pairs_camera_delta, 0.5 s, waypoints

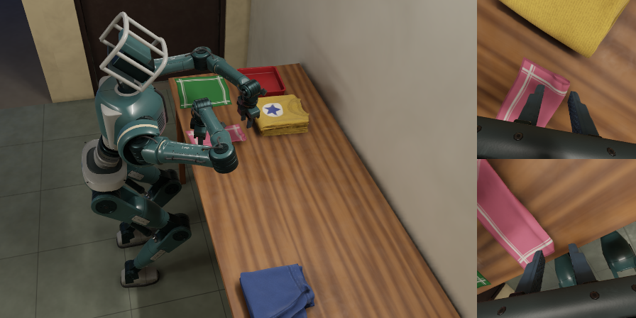R -153 -84 1894, -8 54 83, -13 83 -55, 36. L 34 -161 1979, -8 56 82, 51 73 -45, 36. Base. Camera 1384, 5 -70 -71

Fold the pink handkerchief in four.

R: position x=+12 y=-4 z=-6 rotation rx=-5.8 ry=+11.0 rz=+14.3 grip=+6 | L: position x=-25 y=-37 z=+21 rotation rx=-5.4 ry=-7.4 rz=-16.0 grip=+6 | base forward=+0 left=+0 turn_left=+0.0
